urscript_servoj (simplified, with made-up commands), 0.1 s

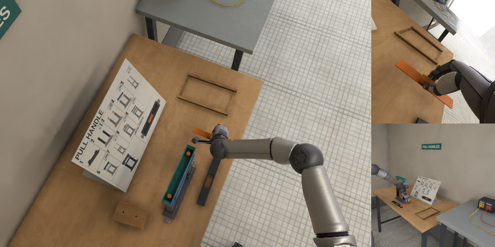R joints 96 47 46 78 -121 -58 134, 576 -356 73, 22 7 -97, 21 -98 -2, 11, tips 13 27 105, 18 50 105, 4 51 105, -8 34 55. Torso joints 782. Base. Camera 386 81 1349, 22 -30 -93, -78 -62 1
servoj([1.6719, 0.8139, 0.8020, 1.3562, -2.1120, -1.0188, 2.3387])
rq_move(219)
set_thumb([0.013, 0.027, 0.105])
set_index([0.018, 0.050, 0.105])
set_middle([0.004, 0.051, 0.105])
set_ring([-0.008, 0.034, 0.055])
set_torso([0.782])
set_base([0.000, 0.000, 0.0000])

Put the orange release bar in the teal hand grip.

servoj([1.9070, 0.9920, 0.7843, 1.5121, -2.0124, -0.9715, 1.9248])
rq_move(255)
set_thumb([0.014, 0.040, 0.101])
set_index([0.017, 0.042, 0.102])
set_middle([0.004, 0.048, 0.104])
set_base([0.000, 0.000, 0.0001])
